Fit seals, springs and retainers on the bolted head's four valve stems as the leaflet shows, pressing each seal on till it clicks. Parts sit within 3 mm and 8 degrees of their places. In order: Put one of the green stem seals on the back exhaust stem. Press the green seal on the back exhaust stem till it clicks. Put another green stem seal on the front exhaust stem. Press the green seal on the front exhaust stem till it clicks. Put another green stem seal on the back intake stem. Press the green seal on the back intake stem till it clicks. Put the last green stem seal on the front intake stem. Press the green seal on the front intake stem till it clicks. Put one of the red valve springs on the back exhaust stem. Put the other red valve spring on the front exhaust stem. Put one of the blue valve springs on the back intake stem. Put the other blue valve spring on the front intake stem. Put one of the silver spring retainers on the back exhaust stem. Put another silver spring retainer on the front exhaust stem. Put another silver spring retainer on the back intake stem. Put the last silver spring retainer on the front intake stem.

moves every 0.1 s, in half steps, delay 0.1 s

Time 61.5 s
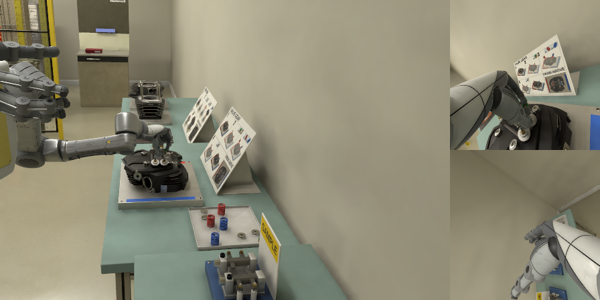C520 R438528406591505540535540415104t509490633i525612635m507613635r489613631e353549337 L448647644523592533449540424002t518463622i519436624m507452575r489456567e338635600

hold
hold
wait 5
L498500501
L497504502501500502500
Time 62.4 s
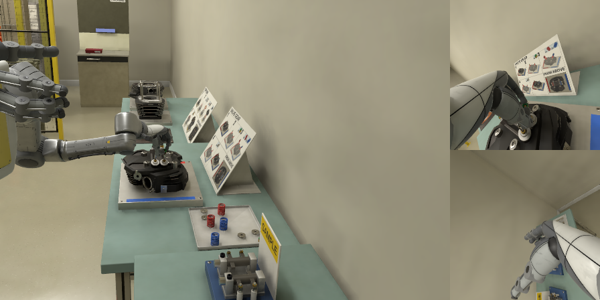C520 R438528406591505540535540415104t509490633i525612635m507613635r489613631e353549337 L448647644523592533449540424002t518463622i519436624m507452575r489456567e338635600

L496510505
L496516508
L496516508
L496512508
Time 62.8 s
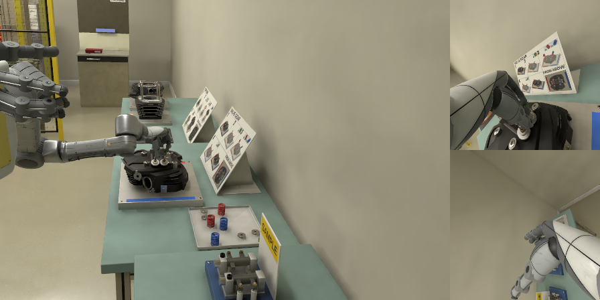C520 R438528406591505540535540415104t509490633i525612635m507613635r489613631e353549337 L447650646522592533448540424002t518463622i519436624m507452575r489456567e338635599

L496506505
L497504502
hold
hold
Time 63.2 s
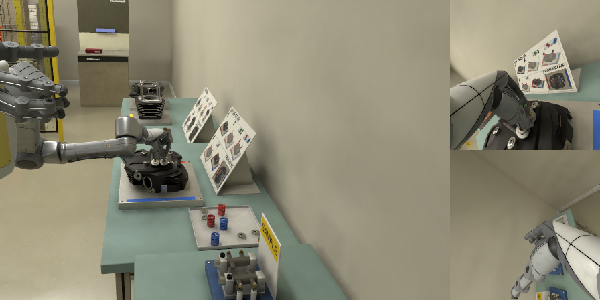C520 R438528406591505540535540415104t509490633i525612635m507613635r489613631e353549337 L447651646522592533448540424002t518463622i519437624m507452575r489456567e338636598

L498498501
hold
hold
hold
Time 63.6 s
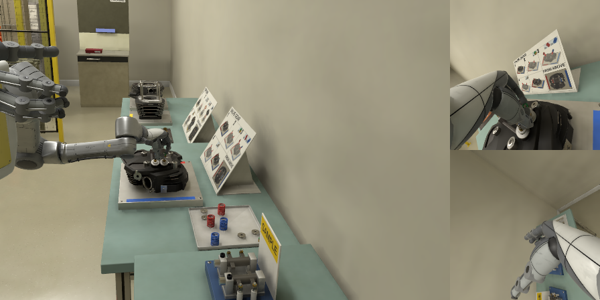C520 R438528406591505540535540415104t509490633i525612635m507613635r489613631e353549337 L447651647522592533448540424002t517463622i519437624m507452575r489456567e338636598

L496508505t500494498i501506497
L495516511t500488496i502511494m500500498r500499498
L495522513t501484494i503515492m500500497r500499497
L495524513t501484494m500500497
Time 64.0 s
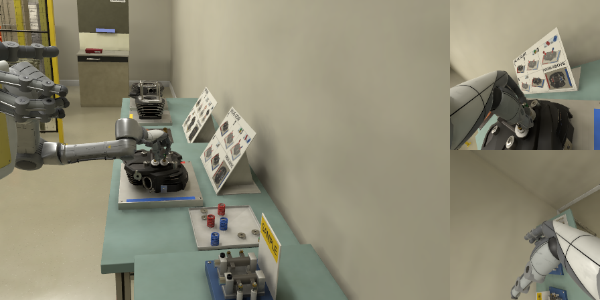C520 R438528406591505540535540415104t509490633i525612635m507613635r489613631e353549337 L447654648522592533448540424002t517463622i519437623m507452573r489455565e337636598

L495520511t501484494m500500497r500499497
L496514508t501484494m500500497r500499497
L497508507t501484494e497496502
L496506505t501488496i502511495
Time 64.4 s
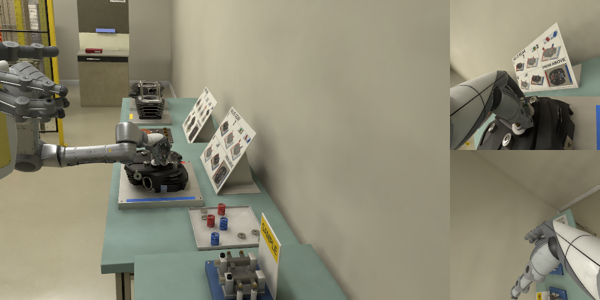C520 R438528406591505540535540415104t509490633i525612635m507613635r489613631e353549337 L447658650522592533448540424002t518462622i519437623m507452569r489454562e337637596

Lt500496499i501504499m500500501r500500501
Lt500501500i500499500
hold
Li500499500
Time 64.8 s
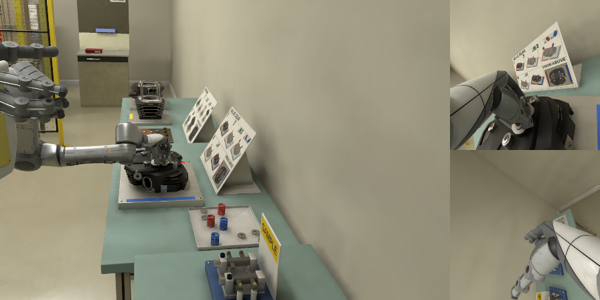C520 R438528405591505540535540416104t509490633i525612635m507613635r489613631e353549337 L446658650522592533448540424002t517463622i519436624m507452570r489454562e337636597

Lt500501500i500499500
Lt499503500i499497500
Lt499504500i499496500
Lt500502500m500500501r500501501
Li500499500m500501505r500502505
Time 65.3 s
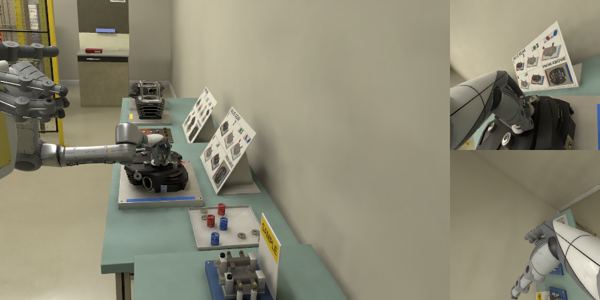C520 R438528406591505540535540415104t509490633i525612635m507613635r489613631e353549337 L446658650522592533448540424007t517466622i518433624m507452570r489454562e336636597

Lm500500507r500501506
L500494497m500500507r500501506
L499490496t500498500i500502500m499500506r500501505
L499488496t501495500i500505500
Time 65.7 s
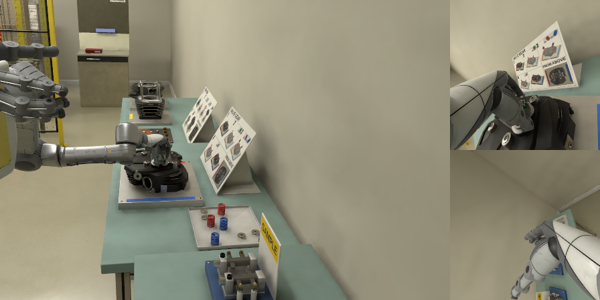C520 R438528406591505540535540415104t509490633i525612635m507613635r489613631e353549337 L447658650522592533448540424008t517467622i518432624m507453577r489456568e337636597

L499490496t500496499i500504499m500500501r500500501
L499492496t500499500i500501500
Lt500499500i500501500
L497498500t500493498i501506497m500500499r500500499
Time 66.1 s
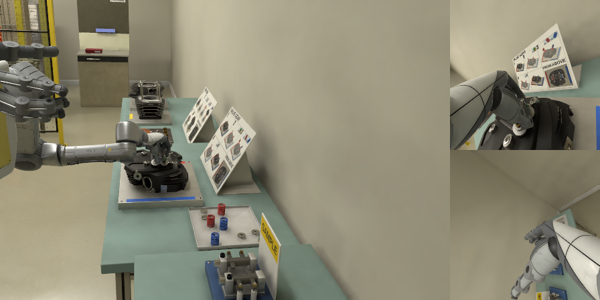C520 R438528406591505540535540415104t509490633i525612635m507613635r489613631e353549337 L447656649522592533448540424002t517463622i519435623m507453580r489457571e337636597

L497502502t500499500i500501500m500500501r500500501
L496506505t500497499i500503499m500500501r501500500
L497510507t500493498i501506498m500500497r500500497
L497514510t501493498i501505498
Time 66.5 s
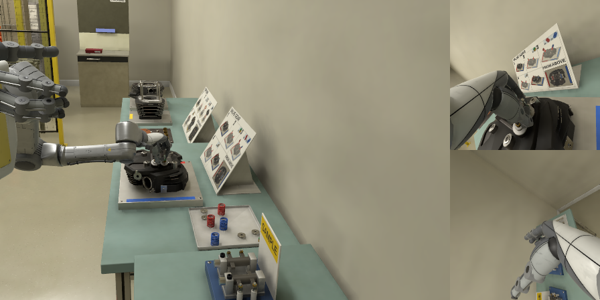C520 R438528405591505540535540416104t509490633i525612635m507613635r489613631e353549337 L447657649522592533448540424000t518461622i519438622m507453580r489456571e337636597

L496520512t501492497i501506498r500500497
L495522513t501492497m500500497r500500497
L496526515t501489497i501506499m500500497r500500497
Lt501486496i501509497m500500497r500500497
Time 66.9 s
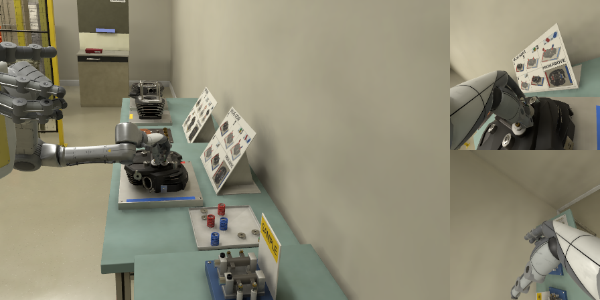C520 R437528404591504540535540416104t509490633i525612635m507613635r489613631e353549337 L447657650523591534448541425000t518461621i520440620m507453576r489456567e337637596

Lt501486495i501510497m500500497r500499497
Lt501485495m500500497r500499497
Lt501485495m500500497r500499497
Lt501489497i501507498
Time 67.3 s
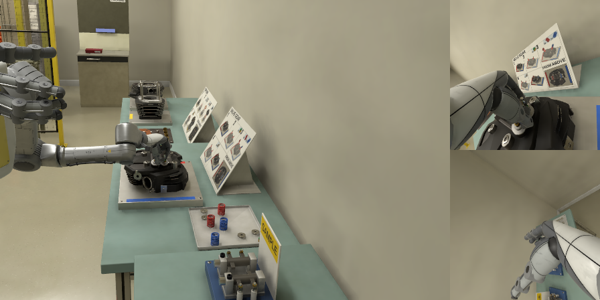C520 R437528404591504540535540416104t509490633i525612635m507613635r489613631e353549337 L447658650523591534448541425000t518462621i520441620m507453572r489456563e337637596

L497514510t500496499i500503499m500500501r500500501
L496506505t500501500i500500501m500500502
L498500501i500499500
L498492497t500501500
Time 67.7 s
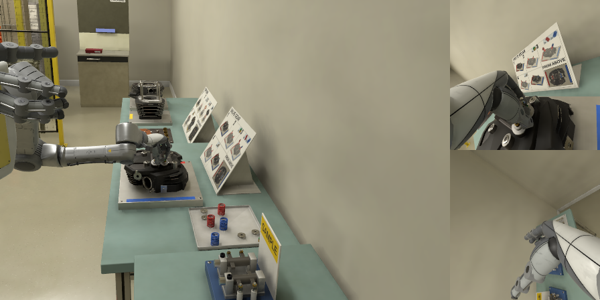C520 R438528405591505540535540416104t509490633i525612635m507613635r489613631e353549337 L447658650522592533448540424000t518462621i520441619m507453572r489455563e337637597

L497484492t500501500i500498500
L499476488t499503500i499497500
L501476487
L500482490i499497501m500500502r500501502
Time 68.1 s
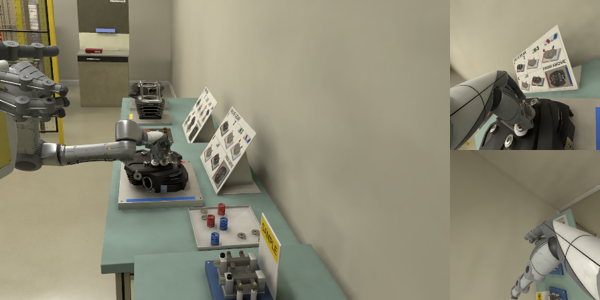C520 R438528406591505540535540415104t509490633i525612635m507613635r489613631e353549337 L447654649522592533448540424003t517464621i519437620m507453572r489455563e337636597

Lt499502501i499497503m500501503r500501505e499494508
Li499496503m500500503r500501506
Li499496502m500500502r500500505
L497498500t500501500m499499505r500500503
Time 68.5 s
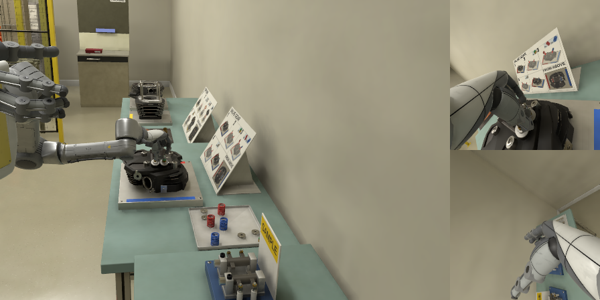C520 R438528406591505540535540415104t509490633i525612635m507613635r489613631e353549337 L447653648522592533448540424007t517466622i518433623m507454575r489457568e337636598

L499496498t500501500r500500502
L500486493m500500502
L503472483m500500502r500500501
L513456466497502500500
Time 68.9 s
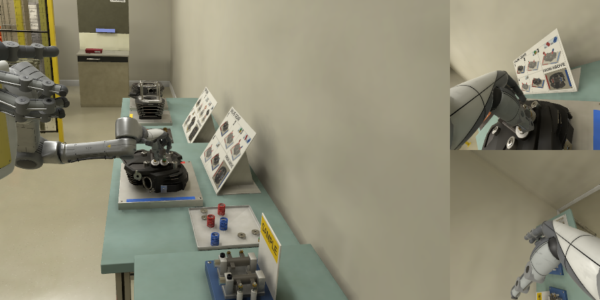C520 R438528406591505540535540415104t509490633i525612635m507613635r489613631e353549337 L447651647522592533448540424009t517467622i518431623m507453579r489457571e337635598

L527450451
L548458436494502499500
L565472426490504500500e581516514
L576486424487506499500e590516509
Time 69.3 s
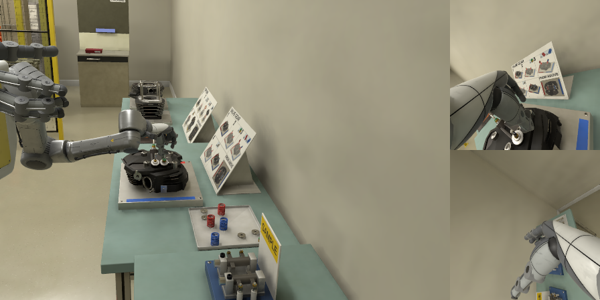C520 R437528406591505540535540415104t509490633i525612635m507613635r489613631e353549337 L455643636523592530448538424009t517467622i518431623m507453580r489457571e345636600

L579498424484506499500e595520496
L580506426484504499500e596522486
L581510428484506499500e593520483
L581516428484506499500e589520476
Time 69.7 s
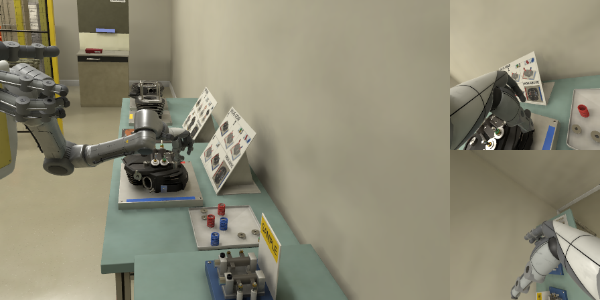C520 R438528406591505540535540415104t509490633i525612635m507613635r489613631e353549337 L472643620525595520445531422009t517467622i518431623m507453580r489457571e363641600

L581520430484506499500e585520471
L582522429486506498500e582518466
L582526432486506498500e577516463
L580530433486506498500e573512458
